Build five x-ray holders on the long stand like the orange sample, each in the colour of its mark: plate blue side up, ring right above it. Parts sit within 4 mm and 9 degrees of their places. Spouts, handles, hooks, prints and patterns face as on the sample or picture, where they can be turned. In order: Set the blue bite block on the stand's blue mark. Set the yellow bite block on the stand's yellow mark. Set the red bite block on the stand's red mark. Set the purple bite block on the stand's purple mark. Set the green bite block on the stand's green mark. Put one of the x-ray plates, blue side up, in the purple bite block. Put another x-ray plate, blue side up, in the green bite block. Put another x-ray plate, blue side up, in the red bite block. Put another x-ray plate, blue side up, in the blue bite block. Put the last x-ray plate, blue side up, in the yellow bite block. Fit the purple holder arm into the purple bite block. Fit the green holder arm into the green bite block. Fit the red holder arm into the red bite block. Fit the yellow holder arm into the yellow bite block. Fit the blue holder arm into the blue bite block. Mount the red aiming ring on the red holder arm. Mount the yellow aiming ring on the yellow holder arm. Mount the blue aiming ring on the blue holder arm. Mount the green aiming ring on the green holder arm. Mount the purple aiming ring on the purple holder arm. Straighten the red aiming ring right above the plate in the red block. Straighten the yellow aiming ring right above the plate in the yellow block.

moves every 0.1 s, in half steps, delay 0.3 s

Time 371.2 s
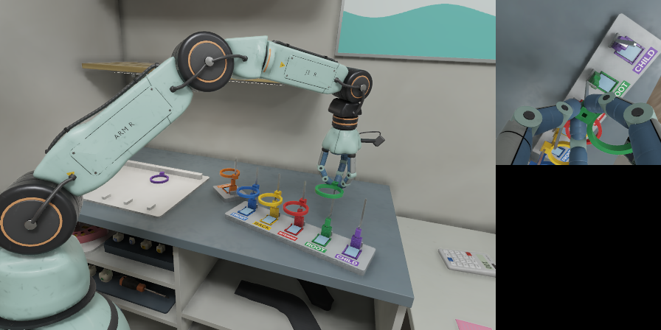C521 R565584440505600508444509418008t500494646i513508646m487507646e482513401

R500512500
hold
R500504500
Rm518496491
hold
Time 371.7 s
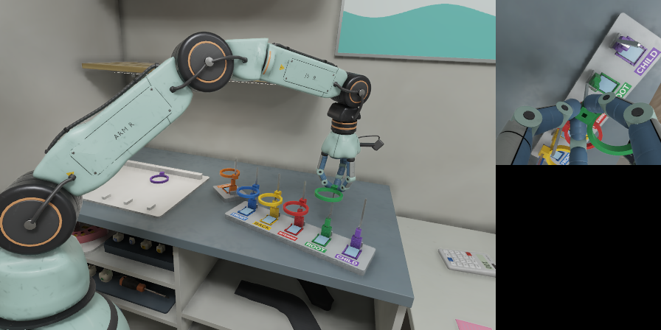C521 R565586440505600508444510418008t500494645i513508646m487507646e482513401

R500506500t500504498
R499514498
R499526498502500499500
R499538498
R497546499502500499500
R497552499502498499500
R499552498502498499500
